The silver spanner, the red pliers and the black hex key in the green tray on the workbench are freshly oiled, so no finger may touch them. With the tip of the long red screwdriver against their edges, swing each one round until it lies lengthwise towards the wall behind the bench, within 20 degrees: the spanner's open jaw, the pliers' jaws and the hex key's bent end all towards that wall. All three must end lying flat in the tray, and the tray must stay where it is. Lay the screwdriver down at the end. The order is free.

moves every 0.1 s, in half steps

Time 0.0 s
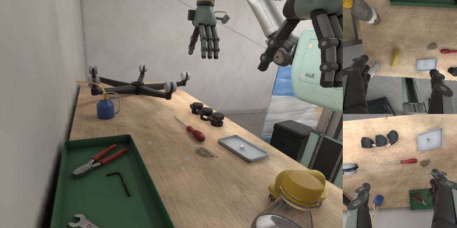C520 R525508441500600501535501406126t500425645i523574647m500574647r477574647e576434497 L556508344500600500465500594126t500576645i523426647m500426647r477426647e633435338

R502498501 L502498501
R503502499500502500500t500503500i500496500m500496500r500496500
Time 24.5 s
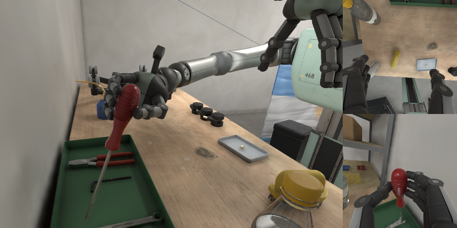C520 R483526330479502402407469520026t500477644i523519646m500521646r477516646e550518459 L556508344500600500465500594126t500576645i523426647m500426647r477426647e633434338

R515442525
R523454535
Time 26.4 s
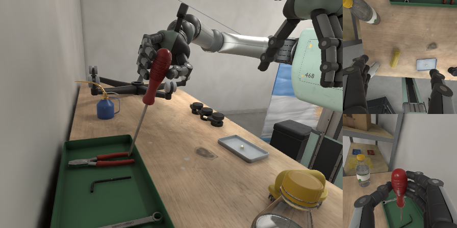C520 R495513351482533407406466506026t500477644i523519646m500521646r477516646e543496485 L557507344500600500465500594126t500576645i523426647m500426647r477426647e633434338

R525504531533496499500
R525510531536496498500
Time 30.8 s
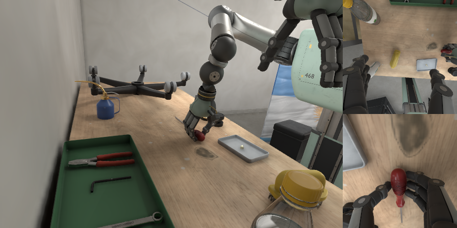C520 R529580421494599515408500460030t500474645i523520646m500522646r477517646e548476475 L556508344500600500465500594126t500576645i523426647m500426647r477426647e633435338

Rt500500499i500501500m500501500r500501500
Rt500496500i500505500m500505500r500506500
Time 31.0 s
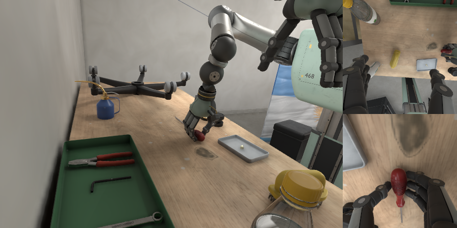C520 R529580421494599515408500460031t500474645i523521646m500523646r477518646e548476475 L556508344500600500465500594126t500576645i523426647m500426647r477426647e633435338

Rt500491499i500511500m500509500r500515500
Rt500492500r500513500
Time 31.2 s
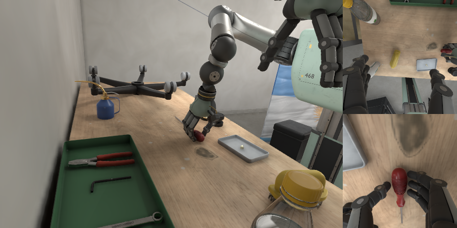C520 R529580421494599515408500460040t500470645i523527646m500528646r477526646e548476475 L557508344500600500465500594126t500576645i523426647m500426647r477426647e633435338

Rt500496500i500506500m500505501r500508500
hold
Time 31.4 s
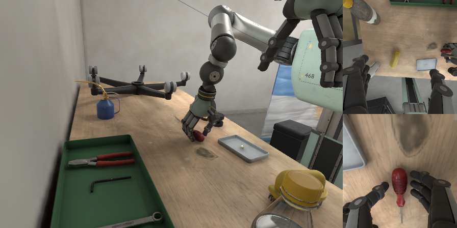C520 R529580421494599515408500460046t500467645i523530646m500531646r477530646e548476475 L557508344500600500465500594126t500576645i523426647m500426647r477426647e633435338

hold
R502494501
R503486502
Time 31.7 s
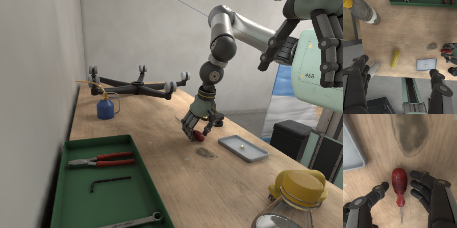C520 R529579421494599515408500461046t500467645i523530646m500531647r477530646e548476475 L556508344500600500465500594126t500576645i523426647m500426647r477426647e633435338

R503472502
R502454501
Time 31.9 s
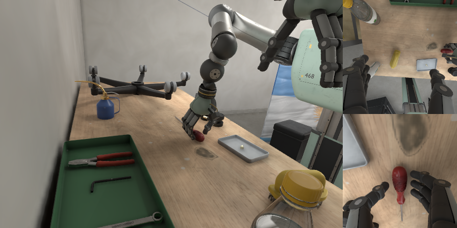C520 R529577422494599515408500460046t500467645i523530646m500531647r477530646e548474476 L556508344500600500465500594126t500576645i523426647m500426647r477426647e633435338

R502440501t500496500i500504500m500504500r500504500e512466500
R503434502t500493500i500508500m500507500r500508500e521448496
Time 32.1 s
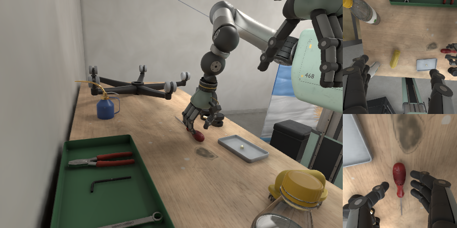C520 R529571421493599514408500461047t500467645i523531646m500531647r477531646e550470477 L556508344500600500465500594126t500576645i523426647m500426647r477426647e633435338

R503432502t500490500i500511500m500510500r500511500e525444494
R503432499t500488500i500512500m500512500r500512500e523454497
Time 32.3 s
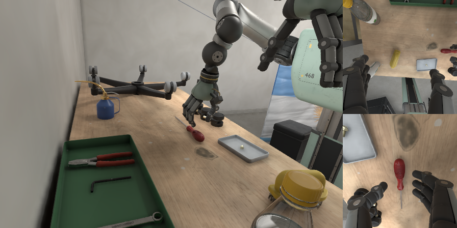C520 R529563421493599514408500461056t500462645i523537646m500536647r477537646e552464477 L557508344500600500465500594126t500576645i523426647m500426647r477426647e633434338

R502446501t500487500i500512500m500512500r500512500
R501464503t500487500i500512500m500512500r500512500
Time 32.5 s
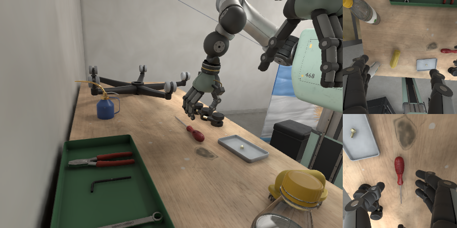C520 R529558421493599514408499461067t500457645i523542646m500542647r477542646e554460477 L557508344500600500465500594126t500576645i523426647m500426647r477426647e633435338

R501480503t500487500i500512500m500512500r500512500
Rt500488500i500511500m500511500r500511500
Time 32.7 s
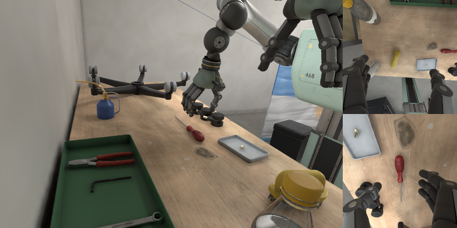C520 R529555421494599514408500461084t500449645i523551646m500550647r477551647e555459478 L557508344500600500465500594126t500576645i523426647m500426647r477426647e633435338

hold
hold
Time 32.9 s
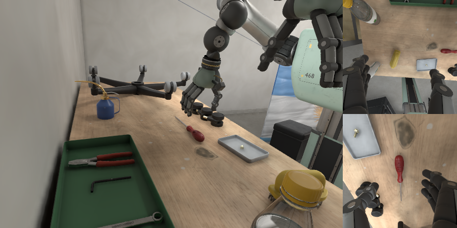C520 R529555421494599515408500461096t500443645i523557647m500556647r477557647e555459478 L556508344500600500465500594126t500576645i523426647m500426647r477426647e633435338

hold
hold
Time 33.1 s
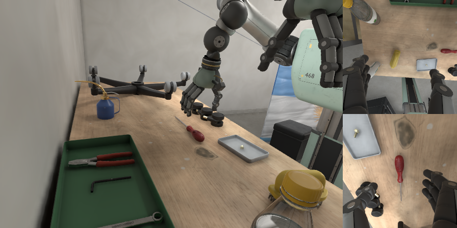C520 R529555421494599515408500461099t500441645i523558646m500557647r477558647e555459477 L557508344500600500465500594126t500576645i523426647m500426647r477426647e633435338

hold
hold
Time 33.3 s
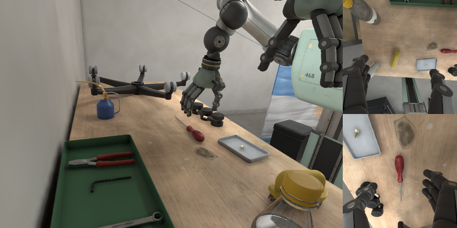C520 R529555421494599515408500461099t500441645i523558646m500558647r477558647e555459477 L557508344500600500465500594126t500576645i523426647m500426647r477426647e633435338

hold
hold
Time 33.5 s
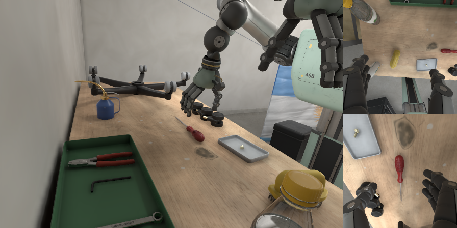C520 R529555421494599515408500461099t500440645i523558646m500558647r477558647e555459477 L556508344500600500465500594126t500576645i523426647m500426647r477426647e633435338

hold
hold
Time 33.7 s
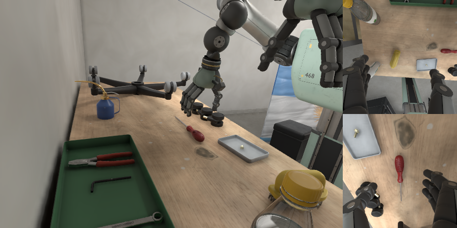C520 R529555421494599515408500461099t500440645i523558646m500558647r477558647e555459477 L557508344500600500465500594126t500576645i523426647m500426647r477426647e633435338

hold
hold
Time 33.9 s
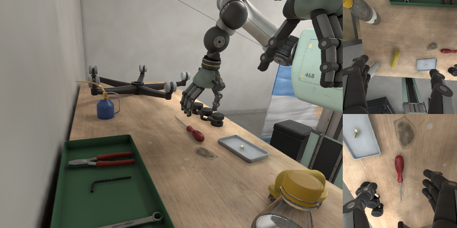C520 R529555421494599515408500461099t500440645i523558646m500558647r477558647e555459477 L557508344500600500465500594126t500576645i523426647m500426647r477426647e633435338

done
